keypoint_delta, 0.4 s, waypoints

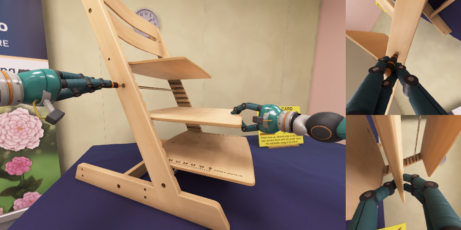R 238 67 527, -51 -2 86, 2 -100 -1, 3, tips 0 -16 144, 12 5 146, -12 5 145. L -214 -19 389, 44 -4 90, -70 61 37, 0, tips 0 -12 148, 12 -39 157, -12 -12 156. Base. Head -4 8. Camera 361, 0 13 99, 100 0 0

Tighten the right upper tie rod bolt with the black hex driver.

R496499502499496499499505499t500530483i500477486m500478488 L503505503507499497504495498t500453449i500569479m500525493
